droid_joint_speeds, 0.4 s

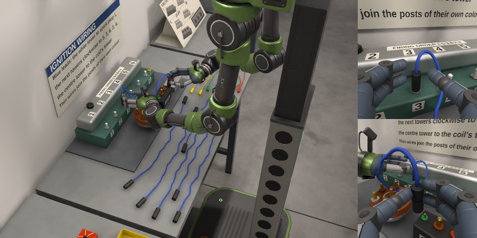R joints 27 -16 83 78 -97 -27, 435 -145 169, 82 56 -9, 57 -81 13, 11, tips 0 -14 145, 12 14 146, -12 13 146. L joints -16 -2 69 100 -41 -18, 580 0 146, 94 -28 -19, -30 -95 -6, 28, tips 0 23 145, 12 -22 146, -12 -22 147. Torso joints 824. Base. Camera -192 1327 1420, 27 -68 -68, -93 -37 0

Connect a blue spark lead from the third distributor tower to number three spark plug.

[-1.22, -0.16, 0.15, 1.02, 1.50, -0.28, 1.00, 0.000, 0.023, -0.015, 0.000, -0.015, -0.010, 0.000, -0.017, -0.012, 0.14, -0.46, 0.45, -0.06, -0.16, -0.04, 0.78, 0.000, 0.000, 0.000, 0.000, 0.000, 0.000, 0.000, 0.000, 0.000, 0.000, 0.000, 0.000, 0.000]
